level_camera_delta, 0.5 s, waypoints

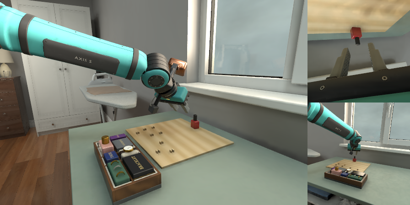R 103 175 636, 45 69 57, -79 0 62, 38. Camera 297, -1 23 97, 100 3 0

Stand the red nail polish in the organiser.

R571523574502504498500
